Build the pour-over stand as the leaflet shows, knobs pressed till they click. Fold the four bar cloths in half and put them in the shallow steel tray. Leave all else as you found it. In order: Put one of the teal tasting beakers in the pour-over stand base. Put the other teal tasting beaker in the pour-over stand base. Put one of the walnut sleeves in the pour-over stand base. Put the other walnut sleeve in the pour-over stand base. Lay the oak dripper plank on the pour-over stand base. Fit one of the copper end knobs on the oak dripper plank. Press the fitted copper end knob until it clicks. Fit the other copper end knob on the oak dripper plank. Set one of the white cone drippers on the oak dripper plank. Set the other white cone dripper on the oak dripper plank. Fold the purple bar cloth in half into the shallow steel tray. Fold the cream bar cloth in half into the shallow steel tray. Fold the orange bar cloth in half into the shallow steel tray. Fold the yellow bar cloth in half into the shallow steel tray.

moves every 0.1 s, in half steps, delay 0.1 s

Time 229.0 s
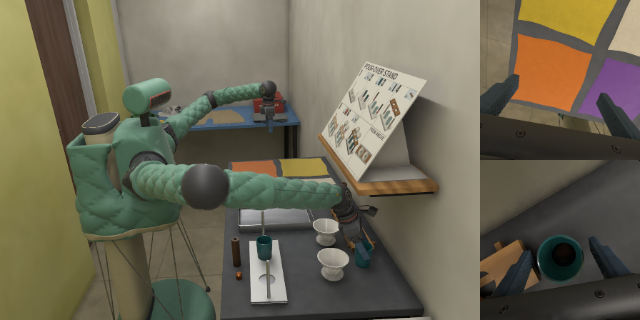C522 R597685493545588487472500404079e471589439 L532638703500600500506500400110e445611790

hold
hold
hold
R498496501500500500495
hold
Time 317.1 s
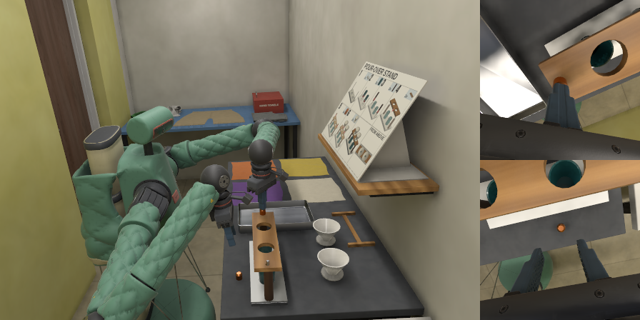C522 R485659482518598500500500400047e400675411 L511657524500600500434500425000e520621649

hold
L497496503500500500515
hold
hold
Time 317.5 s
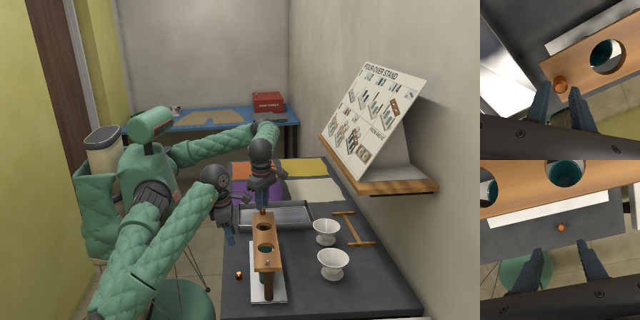C522 R485659482518598500500500400047e400674411 L511656524500600500434500425031e520620649

hold
hold
L499500503
L499504503
L497512503
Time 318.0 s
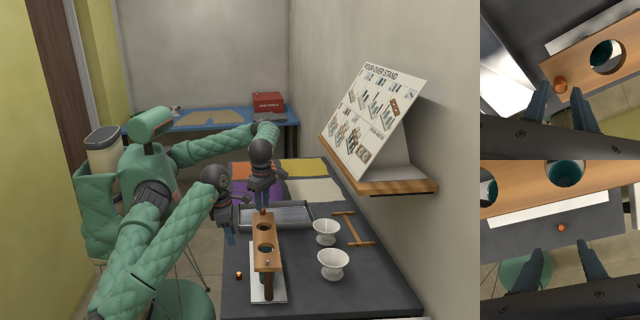C522 R485659482518598500500500400047e400674411 L511656524500600500434500425031e520620649

L496518501
L498522501
L498520501
L499512503
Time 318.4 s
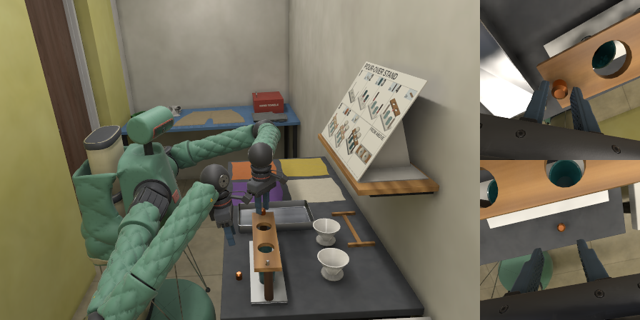C522 R485659482518598500500500400047e400674411 L511660524500600500434500425031e521622649

hold
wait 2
L497496503500500500497
hold
hold
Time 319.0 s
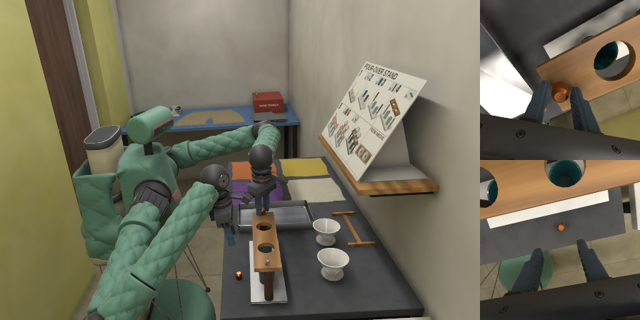C522 R485659482518598500500500400047e400674411 L511661524500600500434500425031e521623649

L498498501500500500497
hold
L498498501499500498497
hold
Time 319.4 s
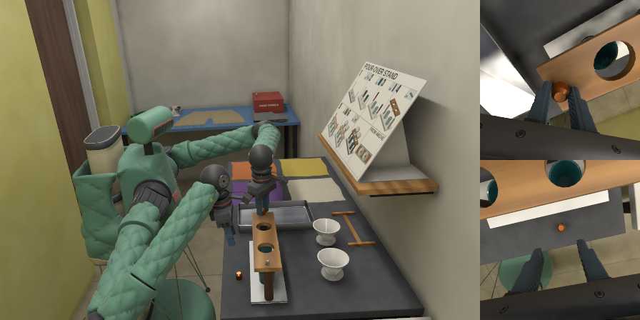C522 R485659482518598500500500400047e400674411 L511661524499600500434500425025e521623649

L497498503498500501497
hold
L497498503500500500500
L497498503500500500496
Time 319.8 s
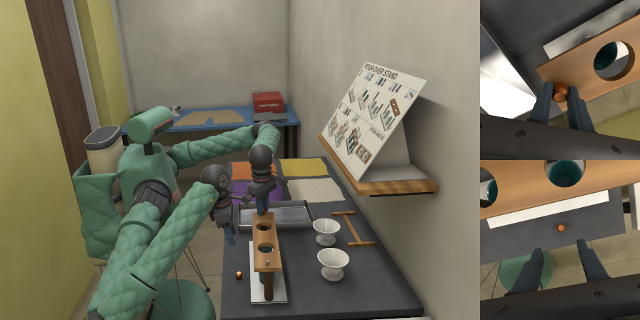C522 R485659482518598500500500400047e400674411 L511661524500600499434499425022e521623650

L497498503500500500509
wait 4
L497496503
hold
L497494503
L497492503
L497490503
L499488503
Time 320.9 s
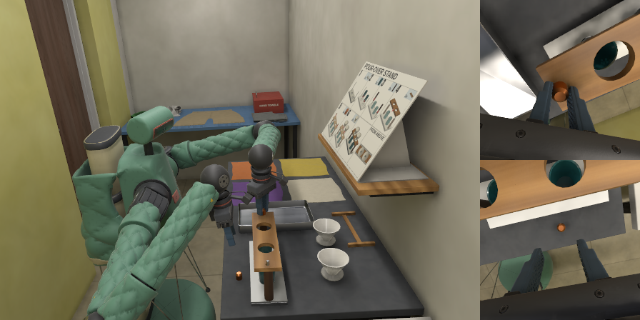C522 R485659482518598500500500400047e400674411 L511661524500600500434499425022e521623650

hold
L499490503
hold
hold
